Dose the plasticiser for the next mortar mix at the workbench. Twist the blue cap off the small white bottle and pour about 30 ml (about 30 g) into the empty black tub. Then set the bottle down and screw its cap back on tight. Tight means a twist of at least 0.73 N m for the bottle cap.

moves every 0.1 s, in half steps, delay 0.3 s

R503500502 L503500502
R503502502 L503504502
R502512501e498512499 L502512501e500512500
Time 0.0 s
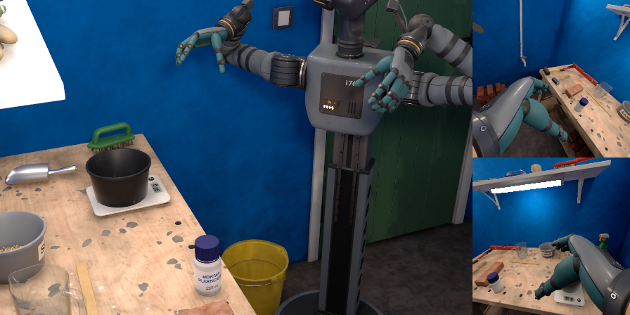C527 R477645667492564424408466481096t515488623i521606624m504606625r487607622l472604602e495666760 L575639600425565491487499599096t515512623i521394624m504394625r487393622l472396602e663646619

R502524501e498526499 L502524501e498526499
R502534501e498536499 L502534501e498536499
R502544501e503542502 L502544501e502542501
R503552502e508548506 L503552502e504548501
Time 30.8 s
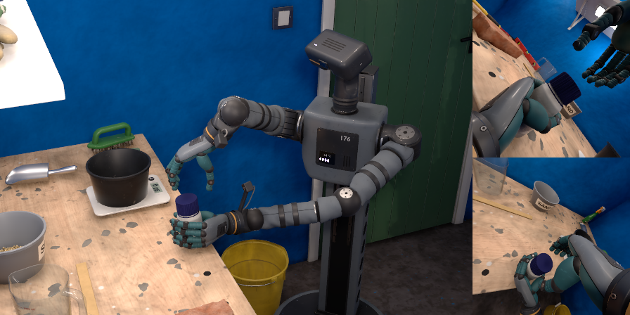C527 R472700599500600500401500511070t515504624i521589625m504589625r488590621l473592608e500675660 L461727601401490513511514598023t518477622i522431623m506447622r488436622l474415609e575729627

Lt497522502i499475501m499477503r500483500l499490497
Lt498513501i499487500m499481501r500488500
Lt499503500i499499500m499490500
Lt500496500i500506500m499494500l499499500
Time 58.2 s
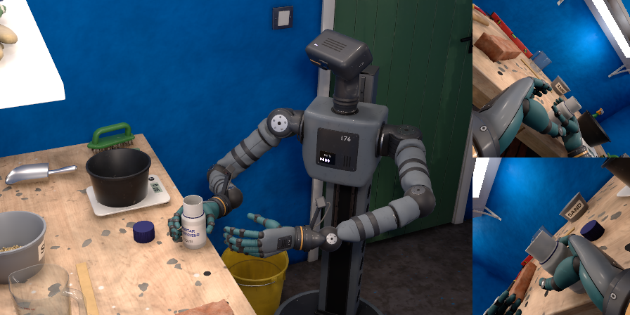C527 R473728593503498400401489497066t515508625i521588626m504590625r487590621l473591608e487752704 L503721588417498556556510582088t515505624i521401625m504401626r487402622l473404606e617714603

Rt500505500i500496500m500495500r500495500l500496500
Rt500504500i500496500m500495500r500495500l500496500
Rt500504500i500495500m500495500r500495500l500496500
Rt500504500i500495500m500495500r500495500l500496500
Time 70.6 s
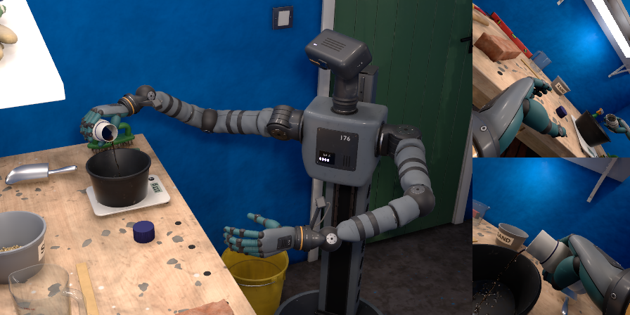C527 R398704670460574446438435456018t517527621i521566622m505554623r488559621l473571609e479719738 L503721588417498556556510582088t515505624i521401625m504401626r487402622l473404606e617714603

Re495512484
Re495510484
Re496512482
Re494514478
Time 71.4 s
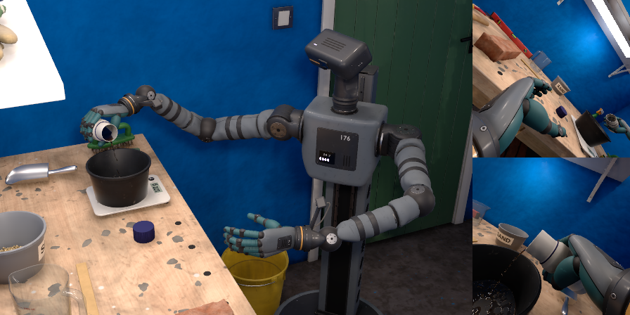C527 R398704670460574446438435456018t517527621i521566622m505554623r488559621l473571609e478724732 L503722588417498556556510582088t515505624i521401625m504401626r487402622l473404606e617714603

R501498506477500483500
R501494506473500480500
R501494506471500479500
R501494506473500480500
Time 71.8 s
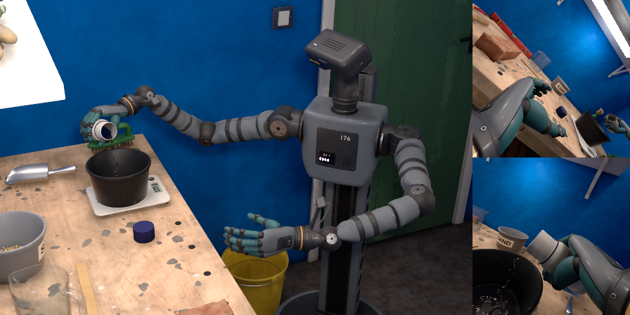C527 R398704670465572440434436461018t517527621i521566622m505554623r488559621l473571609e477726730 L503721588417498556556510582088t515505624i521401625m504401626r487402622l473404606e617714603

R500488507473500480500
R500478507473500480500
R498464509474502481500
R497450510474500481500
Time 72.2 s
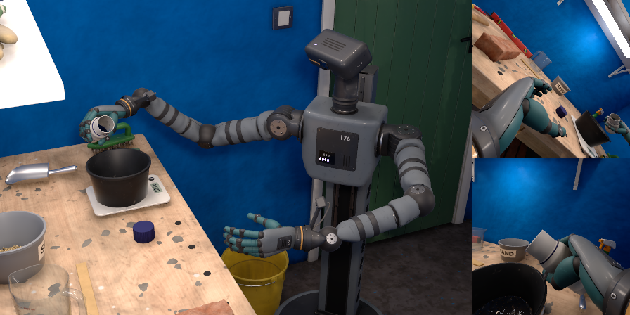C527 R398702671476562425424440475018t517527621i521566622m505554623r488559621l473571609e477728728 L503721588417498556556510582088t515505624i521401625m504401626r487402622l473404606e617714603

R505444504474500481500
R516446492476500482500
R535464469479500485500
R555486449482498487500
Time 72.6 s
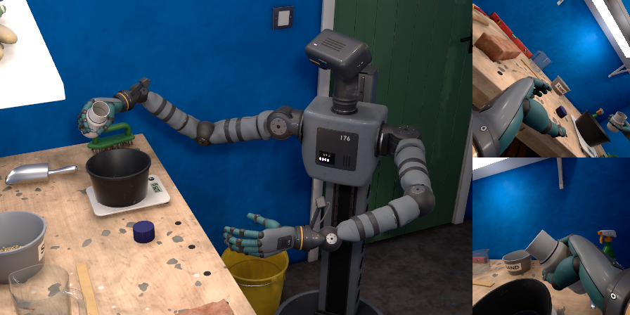C527 R397693672485548414415449487018t517527621i521566622m505554623r488559621l473571609e476725727 L503721588417498556556510582088t515505624i521401625m504401626r487402622l473404606e617714603

R566500437484498488500
R566502434484498488500
R565504436485498489500
R566504437485496489500
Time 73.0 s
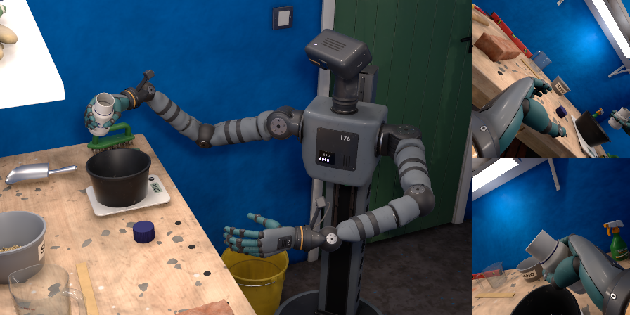C527 R405687663490536407410458493018t517527621i521566622m505554623r488559621l473571609e476727727 L503722588417498556556510582088t515505624i521401625m504401626r487402622l473404606e617714603

R567504435487496488500
R566504434487498488500
R565504436485498489500
R566504437485496489500
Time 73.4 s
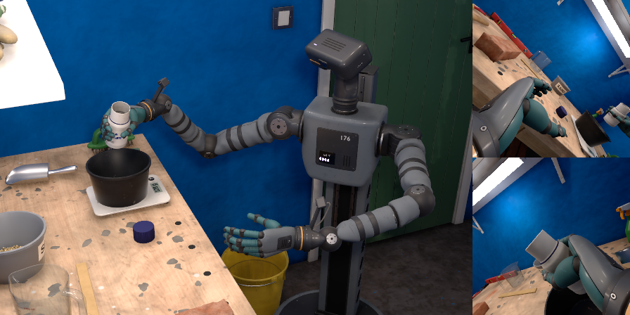C527 R420688648494526404406465496018t517527621i521566622m505554623r488559621l473571609e479735724 L503721588417498556556510582088t515505624i521401625m504401626r487402622l473404606e617714603

R566504437485496489500
R565504436485498489500e504520458
R566504434487496488500
R565506436487496488500
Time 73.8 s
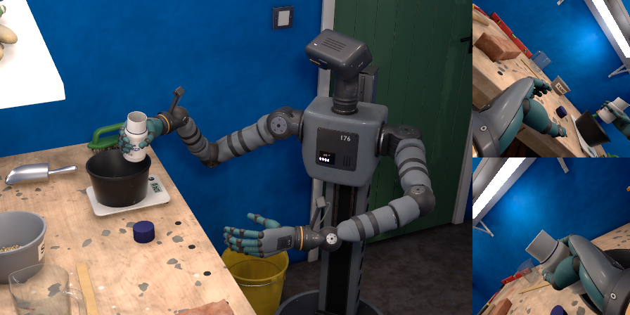C527 R434689633497516401404473498018t517527621i521566622m505554623r488559621l473571609e480741719 L503721588417498556556510582088t515505624i521401625m504401626r487402622l473404606e617714603

R563512437487498491500
R561520441489498492500
R556530447490498493500
R550540452492498494500
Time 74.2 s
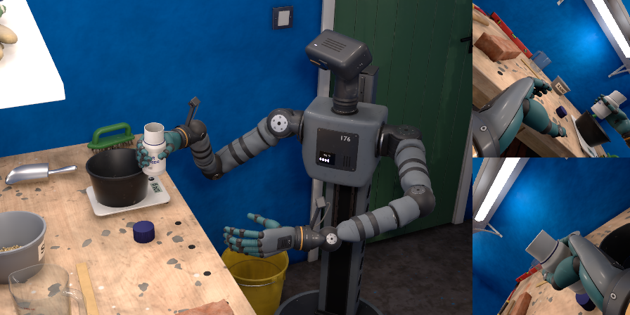C527 R448690618500505400402482499018t517527621i521566622m505554623r488559621l473571609e482746708 L503721588417498556556510582088t515505624i521401625m504401626r487402622l473404606e617714603

R544548458495498496500
R537554463498498499500
R533558469e544532495
R530560473500498500500e543528499
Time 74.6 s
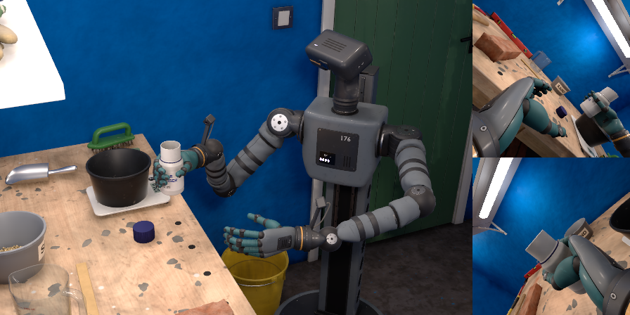C527 R460698607502498400401487499018t517527621i521566622m505554623r488559621l473571609e491755696 L503721588417498556556510582088t515505624i521401625m504401626r487402622l473404606e617714603

R526560475e546528499
R526560475e547526497
R526558475e545522496
R525556476e544520495
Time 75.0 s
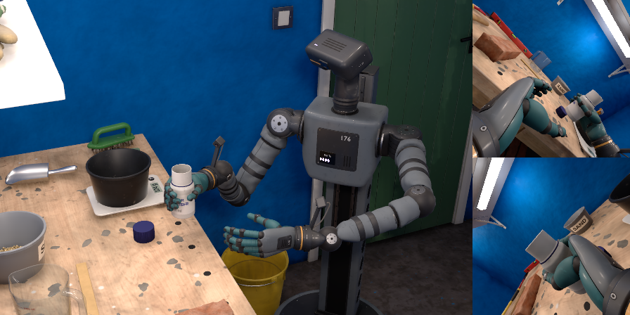C527 R466711599503497400401487498018t517527621i521566622m505554623r488559621l473571609e502763694 L503721588418498556556510582088t515505624i521401625m504401626r487402622l473404606e617714603

R518546486
R510532493
R506518499
hold
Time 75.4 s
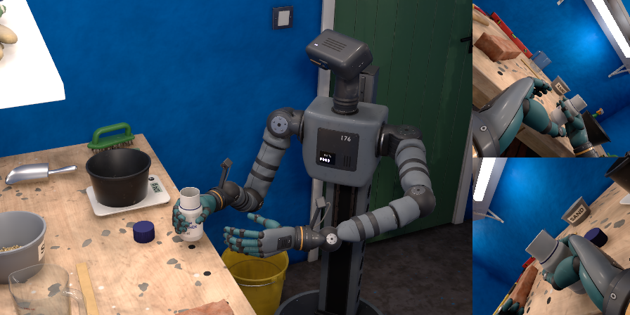C527 R471724594503497400401487498018t517527621i521566622m505554623r488559621l473571609e512768694 L503722588417498556556510582088t515505624i521401625m504401626r487402622l473404606e617714603

hold
R502498501t503537485i499484496m500489496
Rt501516496i500493499m500496499r500498500l500499500
Rt500499500i501500500m500501500r500501500l500501500
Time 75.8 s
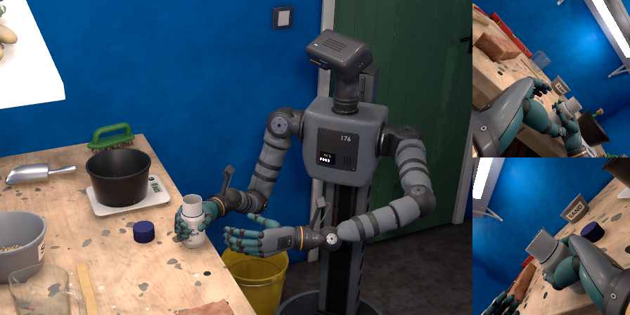C527 R472728593503497400401487498018t517527621i521566622m505554623r488559621l473571609e516769694 L503721588418498556556510582088t515505624i521401625m504401626r487402622l473404606e617714603

R502498501i500501500
Rt500501500i500501500m500501500r500502500l500502500
Rt500501500i500502500m500502500r500503500l500503500
Rt500498500i500504501m500505500r500505500l500506500
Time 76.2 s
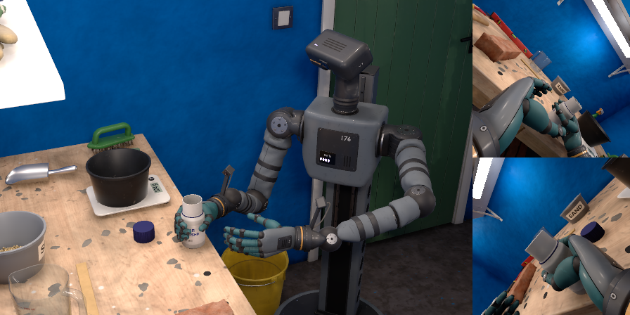C527 R472728593503497400401487498024t517523622i522567622m505556624r488559621l473572609e516769694 L503721588417498556556510582088t515505624i521401625m504401626r487402622l473404606e617714603

Rt498490501i500514502m500517500r500515500l500507500
Rt498481502i499523502m500525501r500521501l500513500
Rt498478502i499525501m499526502r500525501l500515498
Rt499480501i500519501m499524501r500520501l500516496
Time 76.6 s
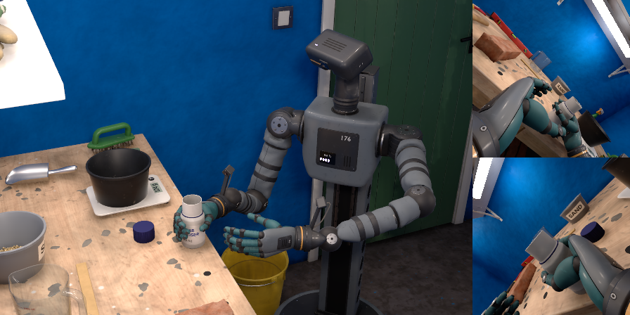C527 R472728593503497400401487498028t518522622i521570623m505558624r488563621l473575609e516769694 L503721588417498556556510582088t515505624i521401625m504401626r487402622l473404606e617714603

Rt500489500i500512500m499517500r500516500l500511496
Rt500496500i500503500
Ri500498500r500505499
hold
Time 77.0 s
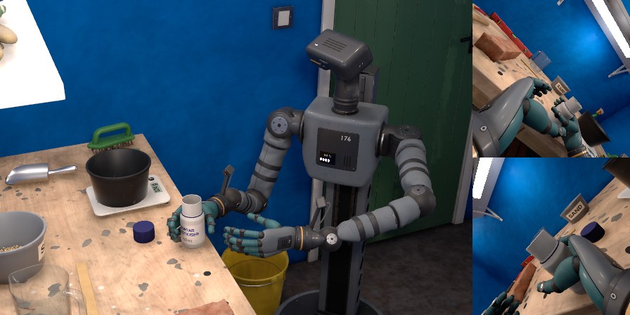C527 R472728593503497400401487498085t515496624i521601625m504591626r488592622l473595607e515769694 L503721588417498556556510582088t515505624i521401625m504401626r487402622l473404606e617714603

Ri500498500m500501500
Ri500498500
hold
hold
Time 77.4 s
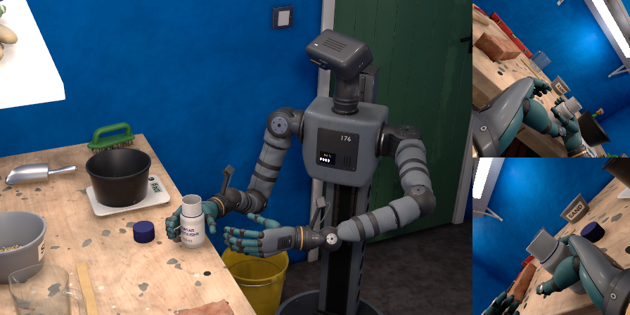C527 R472728593503497400401487498089t515495624i521600625m504598625r488599622l472599605e515769694 L503721588417498556556510582088t515505624i521401625m504401626r487402622l473404606e617714603

hold
hold
hold
hold
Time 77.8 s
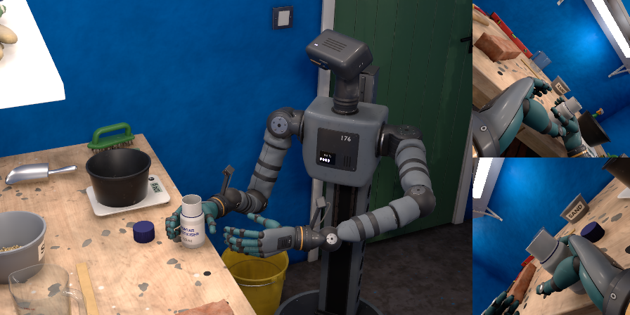C527 R472728593503497400401487498088t515495624i521598626m504598625r488599621l472599605e515769694 L503721588417498556556510582088t515505624i521401625m504401626r487402622l473404606e617714603

hold
hold
hold
hold
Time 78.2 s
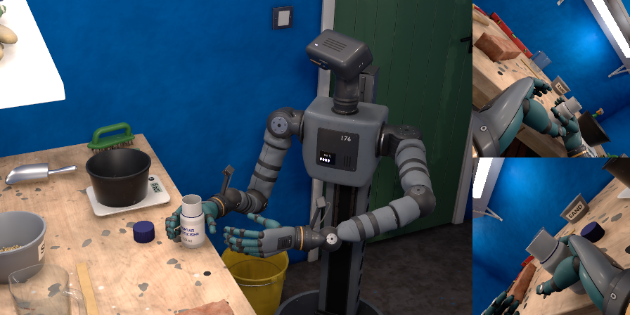C527 R472728593503497400401487498088t515495624i521598626m504598625r488599621l472599605e515769694 L503721588417498556556510582088t515505624i521401625m504401626r487402622l473404606e617714603

hold
hold
hold
hold
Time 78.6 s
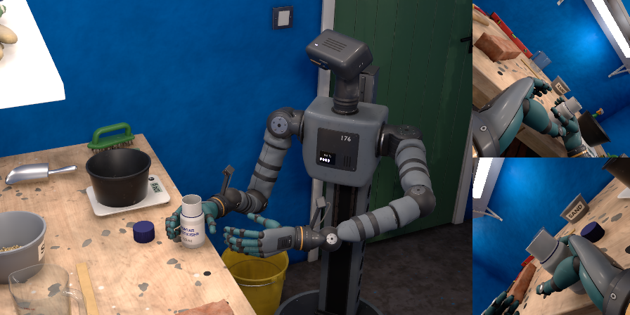C527 R472728593503497400401487498088t515495624i521598625m504598625r488599621l472599605e515769694 L503721588417498556556510582088t515505624i521401625m504401626r487402622l473404606e617714603

hold
R502496504
R503496517
R501496533
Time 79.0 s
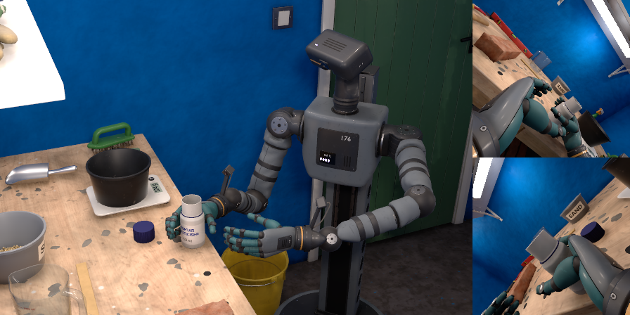C527 R472728593503497400401487498088t515495624i521598625m504598625r488599621l472599605e515769694 L503721588417498556556510582088t515505624i521401625m504401626r487402622l473404606e617714603

R500494550
R499490562
R500470557e474492545
R500446547
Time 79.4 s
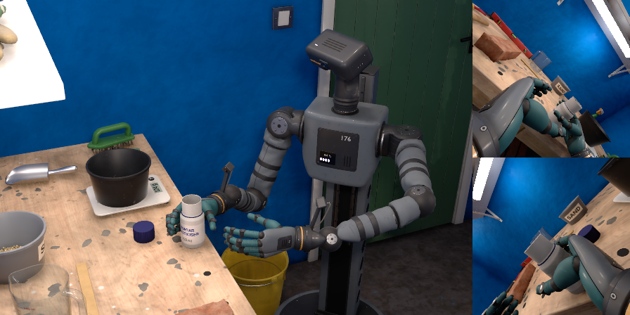C527 R472727598503497400401487498088t515495624i521598625m504598625r488599621l472599605e515770697 L503721588418498556556510582088t515505624i521401625m504401626r487402622l473404606e617714603

R499424532500498500500
R499410519503496502500
R492424511511494508500
R484448505522488514500
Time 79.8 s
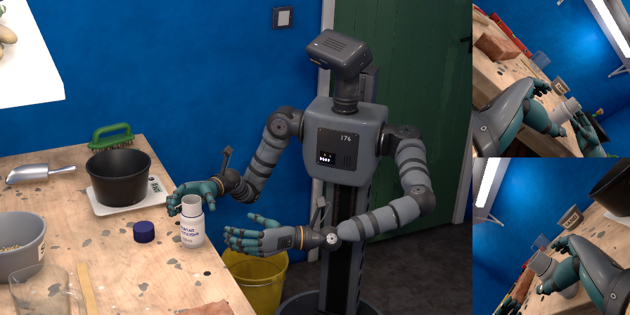C527 R471719610503498400401487497088t515495624i521598625m504598625r488599621l472599605e510768707 L503721588417498556556510582088t515505624i521401625m504401626r487402622l473404606e617714603

R479470505528486516500e414424533
R478488503527486517500
R477498501527484517500
R478502499530484517500
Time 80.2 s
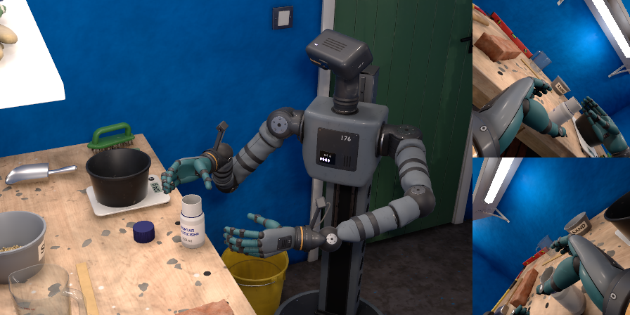C527 R468705611510510401402481489088t515495624i521598625m504598625r488599621l473599605e493757706 L503722588417498556556510582088t515505624i521401625m504401626r487402622l473404606e617714603

R480504497530484517500
R480508497527484517500
R478508499527484517500
R478508499530484517500
